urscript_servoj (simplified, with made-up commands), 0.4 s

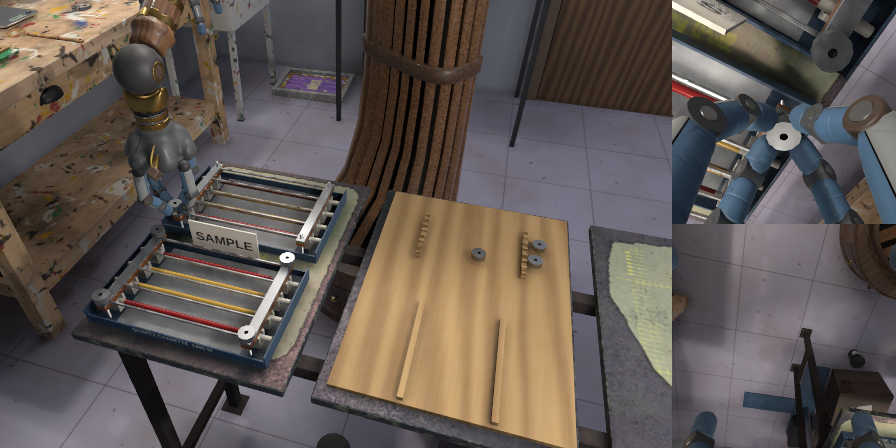R joints 84 65 -101 133 64 -100 -41, 462 -353 236, 0 0 -100, 0 100 0, 195, tips 0 -110 179, 109 0 179, 0 109 179, -109 0 179. L joints -35 82 123 68 -96 -57 163, 779 176 77, 0 0 -100, 96 29 0, 20, tips 0 20 179, 20 0 178, 0 -19 179, -19 0 178. Torso joints 489. Camera 1049 1027 730, -48 -59 -65, -77 63 -1
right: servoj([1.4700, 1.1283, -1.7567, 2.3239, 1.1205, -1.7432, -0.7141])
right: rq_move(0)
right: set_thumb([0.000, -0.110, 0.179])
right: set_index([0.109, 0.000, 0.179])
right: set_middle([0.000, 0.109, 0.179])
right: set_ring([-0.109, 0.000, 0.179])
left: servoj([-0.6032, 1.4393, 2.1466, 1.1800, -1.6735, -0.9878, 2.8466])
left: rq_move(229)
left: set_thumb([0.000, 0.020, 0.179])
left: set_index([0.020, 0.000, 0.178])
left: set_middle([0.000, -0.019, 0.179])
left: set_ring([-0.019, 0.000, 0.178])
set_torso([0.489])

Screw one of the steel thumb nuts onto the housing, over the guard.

right: servoj([1.4706, 1.1284, -1.7568, 2.3247, 1.1205, -1.7432, -0.7139])
left: servoj([-0.6050, 1.4380, 2.1475, 1.1849, -1.6693, -0.9862, 2.8418])
left: rq_move(248)
left: set_thumb([0.000, 0.005, 0.170])
left: set_index([0.001, 0.000, 0.167])
left: set_middle([0.001, 0.002, 0.167])
left: set_ring([-0.001, 0.000, 0.168])
